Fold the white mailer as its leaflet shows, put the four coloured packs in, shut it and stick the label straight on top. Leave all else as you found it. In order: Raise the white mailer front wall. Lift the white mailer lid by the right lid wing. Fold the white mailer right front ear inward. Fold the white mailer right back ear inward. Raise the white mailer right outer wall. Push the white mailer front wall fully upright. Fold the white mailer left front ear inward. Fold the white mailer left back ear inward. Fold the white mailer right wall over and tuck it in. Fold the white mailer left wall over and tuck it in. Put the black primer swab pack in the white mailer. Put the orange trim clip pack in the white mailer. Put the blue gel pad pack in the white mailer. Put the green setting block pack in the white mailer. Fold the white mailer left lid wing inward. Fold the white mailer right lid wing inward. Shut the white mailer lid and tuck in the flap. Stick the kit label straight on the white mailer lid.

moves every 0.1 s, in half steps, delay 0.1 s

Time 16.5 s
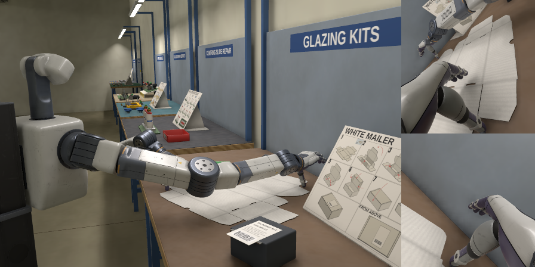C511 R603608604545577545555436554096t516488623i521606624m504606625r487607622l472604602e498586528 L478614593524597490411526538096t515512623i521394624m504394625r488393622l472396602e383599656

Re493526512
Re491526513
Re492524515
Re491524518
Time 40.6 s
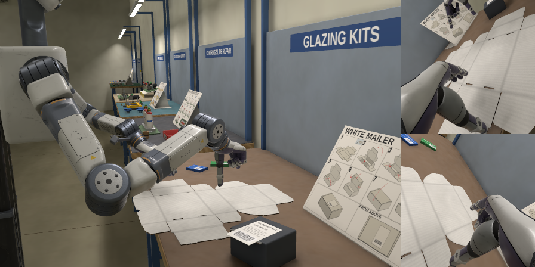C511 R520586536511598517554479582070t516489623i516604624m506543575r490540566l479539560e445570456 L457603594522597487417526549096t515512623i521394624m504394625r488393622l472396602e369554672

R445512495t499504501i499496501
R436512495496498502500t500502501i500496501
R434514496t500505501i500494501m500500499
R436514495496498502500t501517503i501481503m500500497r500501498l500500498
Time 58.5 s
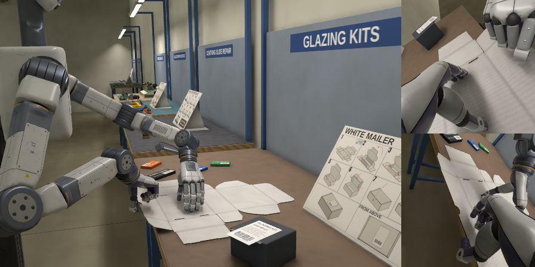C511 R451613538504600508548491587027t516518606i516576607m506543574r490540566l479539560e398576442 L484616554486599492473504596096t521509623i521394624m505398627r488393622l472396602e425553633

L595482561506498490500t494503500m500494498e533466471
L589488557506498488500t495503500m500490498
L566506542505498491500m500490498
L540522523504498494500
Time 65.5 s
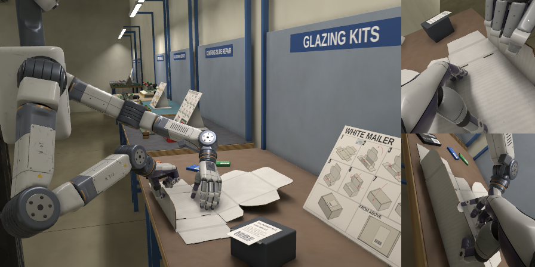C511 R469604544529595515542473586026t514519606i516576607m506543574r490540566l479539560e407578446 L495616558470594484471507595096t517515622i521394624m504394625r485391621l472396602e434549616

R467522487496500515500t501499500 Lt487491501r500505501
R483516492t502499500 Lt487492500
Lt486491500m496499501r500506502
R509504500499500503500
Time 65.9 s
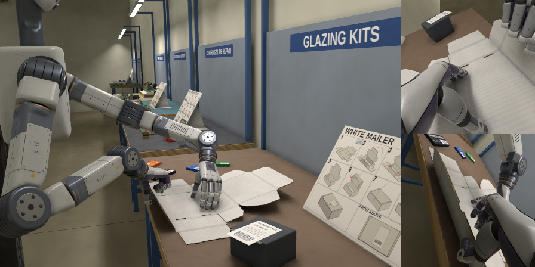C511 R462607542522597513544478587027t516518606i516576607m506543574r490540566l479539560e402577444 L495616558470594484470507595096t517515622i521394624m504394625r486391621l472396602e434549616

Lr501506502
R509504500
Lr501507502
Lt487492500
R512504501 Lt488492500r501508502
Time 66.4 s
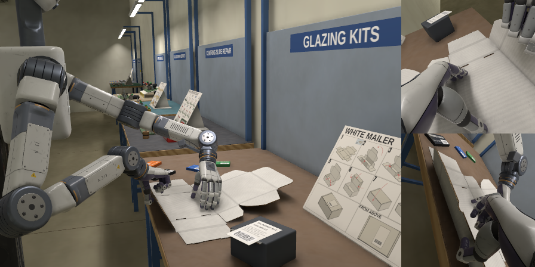C511 R463607542522597513544478587027t516518606i516576607m506543574r490540566l479539560e403577444 L495616559470594484470507595096t517515622i521394624m505393625r486391621l472396602e434549616

Lm495499501r502508502
hold
R509504500 Lt491492501r502509502
Lt492492501
Lt493493501m494499501
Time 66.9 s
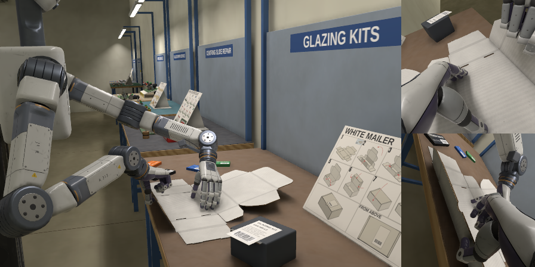C511 R463607542522597513544478587027t516518606i516576607m506543574r490540566l479539560e403577444 L495616559470594484470507595096t518515622i521394624m505393625r487392621l472396602e434549616

Lt491492501m494499501
Lt492492501m493499501r502509503
R507490497
R506462493
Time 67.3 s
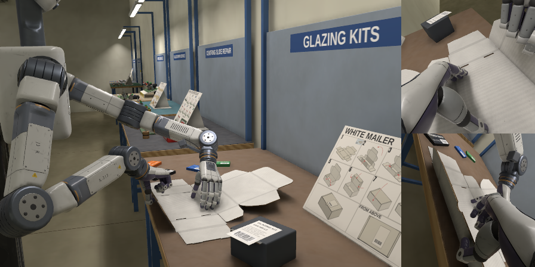C511 R463607542521597513544478587027t516518606i516576607m506543574r490540566l479539560e403577444 L495616559470594484471507595096t519514622i521394624m505393626r487392621l472396602e434549616

R515438489 L495526504
R541426487e551490496 L497494508m493500500r501510502
R567428486 L502454513m493501500
R584440485497502504500 L507412514t499499501m498502500r500504501
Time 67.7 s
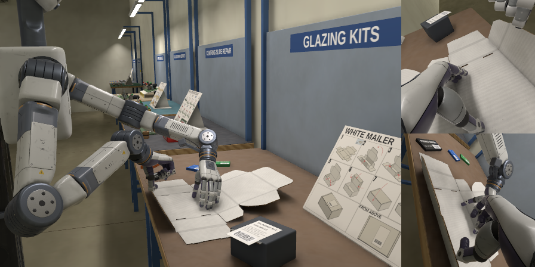C511 R468593539521597513544478587027t516518606i516576607m506543574r490540566l479539560e409575442 L495614560470594485471506595096t512508623i521394624m499392626r488400623l472396602e434549618

R590456480494504507500 L500398524502494499500t503503501m502501500r499494499e498454570
R595472471494508510500 L486412540505482497500t504504500m504501499r499492498
R597488463493512512500 L475440554507472497500t503503500
R600498459492512515500 L471468560508466494500m503500500r500496499
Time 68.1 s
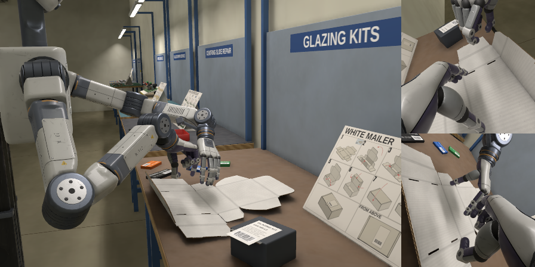C511 R487585534516598509549484586027t516518606i516576607m506543574r490540566l479539560e427571443 L494595566472595485463503593096t514511623i521394624m501394625r487396622l472396602e432541633

R601500461490512516500 L470488558510464493500m502500500
R602502463488514517500 L469494557510464493500
R604504467488514517500 L468494555508464494500e451472570
R605510479488512517500 L468496555509464496500e450468563
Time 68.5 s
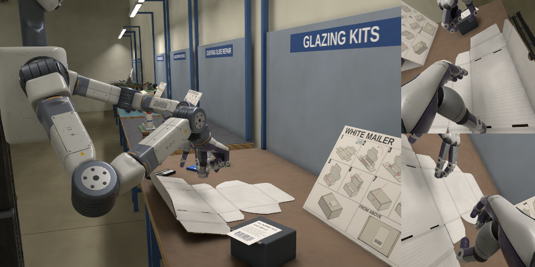C511 R509585525504600500558497581027t516518606i516576607m506543574r490540566l479539560e441566446 L488592579481597486440500580096t515512623i521394624m504394625r487393622l472396602e421536653

R604514495489512514500 L470496554509466496500e451468556
R604518510488512512500 L470494554510466493500e451476550
R602522525485510511500 L470496554510466493500e450482544
R599526537485508511500 L470494554510464493500
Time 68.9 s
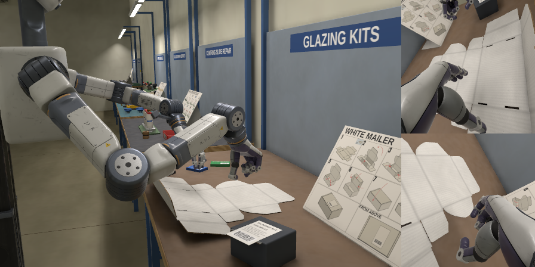C511 R530588524492599492564511576027t516518606i516576607m506543574r490540566l479539560e456562459 L482591590489599489421498562096t515512623i521394624m504394625r487393622l472396602e411530666

R594528544486508509500 L470496554509464496500
R588528547488506508500 L471496551509466496500
R580526544489506505500 L472498549508468494500
R565522535491504504500 L475504545508474494500
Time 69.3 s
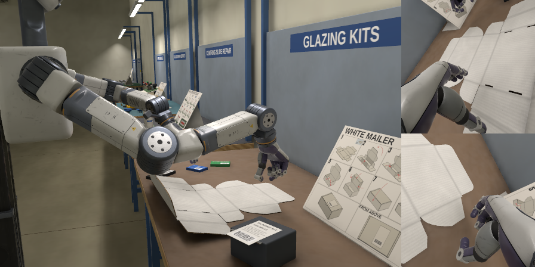C511 R550593533483597484566523571027t516518606i516576607m506543574r490540566l479539560e471554481 L476590602496600494408499540096t515512623i521394624m504394625r487393622l472396602e400528673

R554518530493504503500 L473510541507476497500
R543514526492504502500 L474518539507478497500
R526510517 L469546541505484497500
R510506506 L462574542504488498500e454524511
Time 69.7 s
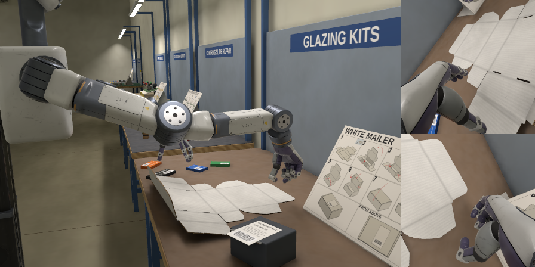C511 R560597538478596480568530567027t516518606i516576607m506543574r490540566l479539560e479540501 L471593611500600499403500523096t515512623i521394624m504394625r487393622l472396602e391530677

L465586534e462526505
L473584522
R502502499500500500500 L487570510
R500502500 L495556503
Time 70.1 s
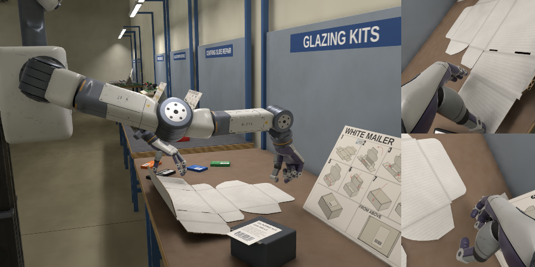C511 R561597538479596479568529567027t516518606i516576607m506543574r490540566l479539560e480538503 L464610618500600500402500519096t515512623i521394624m504394625r487393622l472396602e383535678

L500538500
L500526500
L500522500
L497528499
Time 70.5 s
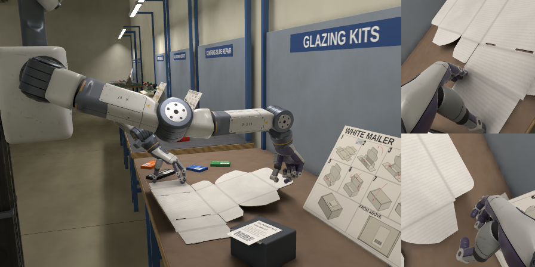C511 R560597538479596479568529567027t516518606i516576607m506543574r490540566l479539560e480538503 L464617618502600500402502519096t515512623i521394624m504395624r487393622l472396602e383540676

L498534501m501498501
L496540502
L495542503
Lt501497501m502495502
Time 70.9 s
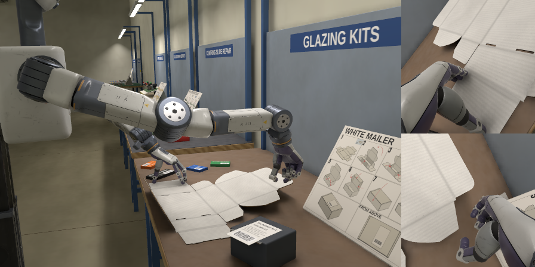C511 R560596538480596480568529567027t516518606i516576607m506543574r490540566l479539560e480538503 L465617617504600500402504519096t514515622i521394624m503397624r487393622l472396602e383541676

Lt502496501
Lt502495502m502494502
Lm502493502
Lt502494502m502492502
R507506506 Lt502494502
R507506506 Lt502494502m502491501
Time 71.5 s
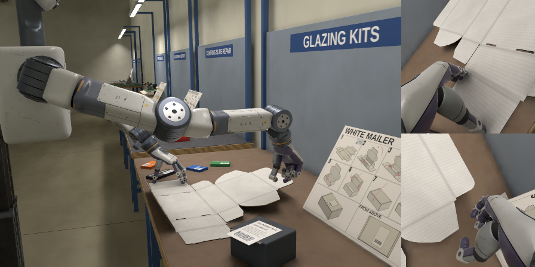C511 R560596538480596479568529567027t516518606i516576607m506543574r490540566l479539560e480538503 L465617617504600500402504519096t514514622i521394624m504397625r487393622l472396602e382541676

R507506506 Lt502493502
Lm502490501
hold
Lt502493502m502490500
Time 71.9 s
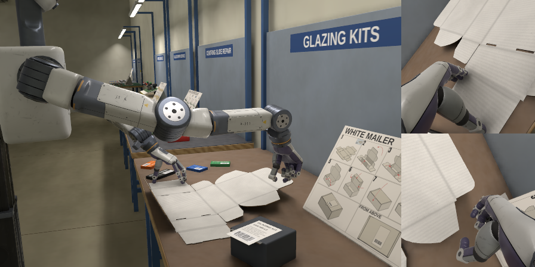C511 R560596539480596479568529567027t516518606i516576607m506543574r490540566l479539560e480538503 L465617617504600500402504519096t515514622i521394624m504396626r487393622l472396602e382541676

Lt503493502m502489499
L498538501t503493502
L500530500t503492502
L502520499m501490499
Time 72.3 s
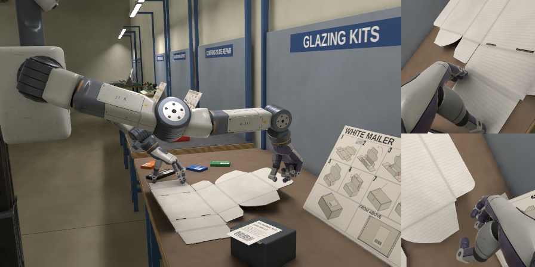C511 R560596539480596479568529567027t516518606i516576607m506543574r490540566l479539560e480538503 L464617618504600500402504519096t515513623i521394624m504394626r487393622l472396602e382541676

L502512499
L504508498t503494502m500496500
Lt502495501
Lt502497500
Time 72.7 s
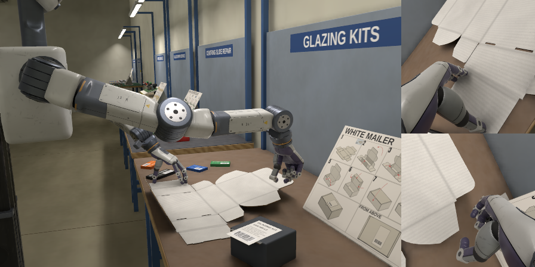C511 R560597539479596479568529567027t516518606i516576607m506543574r490540566l479539560e480538503 L465617617502600500402502519096t515511623i521394624m505384625r487393622l472396602e383541676

Lm499502501
Lm499504501
Lt501497501m499506501
R502504495 L503508496t501497501m499507501 B500500502
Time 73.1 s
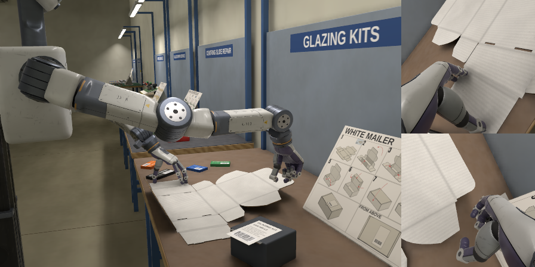C511 R560597539479596479568529567027t516518606i516576607m506543574r490540566l479539560e480538503 L465617617501600500402501520096t516510623i521394624m505384625r487393622l472396602e383540676

R501502484500502500500 L505508491501502502500m499509501e514500496 B500500505
R500502471500504500500 L508508485501504502500m499511501e522498494 B500501509
R500502462500506500500 L513508481499504503500m499513501e524502491 B500501513
R500502453500506500500 L516508477499506503500m500513501 B500501516
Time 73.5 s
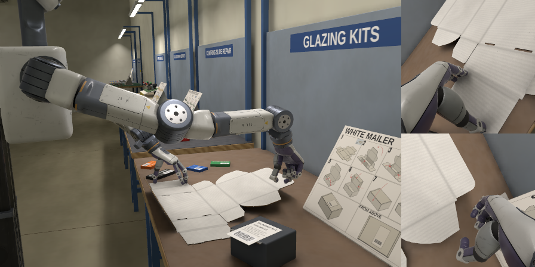C511 R560597538479596479568529567027t516518606i516576607m506543574r490540566l479539560e480540502 L465617617502600500402501520096t516511623i521394624m504388624r487393622l472396602e384540676

R499500447500508500500 L518508474501506502500 B500501519
R499502441500508500500 L519508469501508502500m500510502 B501501520
R501502442500508500500 L520508468501508502500t500497501 B501501521
R501502442501508502500 L521508470499508503500 B500501520
